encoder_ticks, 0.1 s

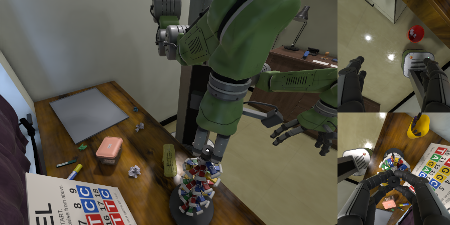R joints -26 50 42 25 110 159 144, 608 60 304, 0 0 -100, 99 -14 0, 1, tips 19 -9 146, 18 8 146, -18 8 146, -18 -8 145. L joints 35 -36 85 70 105 164 161, 359 390 156, 0 0 -100, 0 -100 0, 126, tips 18 74 147, 18 -74 147, -18 -74 147, -18 74 147. Torso joints 690. Base. Camera 840 27 579, -76 -19 -63, -27 96 3
1752,2623,2523,2328,3302,3857,3687,1,19,-9,146,18,8,146,-18,8,146,-18,-8,145,2443,1635,3013,2840,3248,3917,3876,126,18,74,147,18,-74,147,-18,-74,147,-18,74,147,690,0,0,2048

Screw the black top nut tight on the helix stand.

1752,2627,2496,2359,3266,3896,3794,2,18,-8,146,18,9,146,-18,8,146,-18,-9,146,2443,1635,3013,2841,3248,3918,3876,126,18,74,147,18,-74,147,-18,-74,147,-18,74,147,690,0,0,2048
